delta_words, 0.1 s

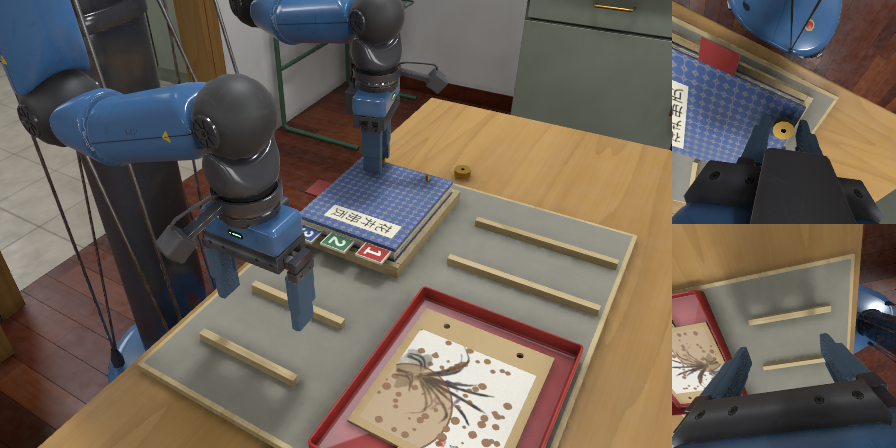R -98 466 490, 1 100 0, -85 1 53, 93. L 47 493 835, 0 100 0, 31 0 95, 37. Base. Camera 558, -2 60 80, 100 4 0

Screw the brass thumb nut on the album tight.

R right 0 tipaway 0 L ccw 28 B500500500
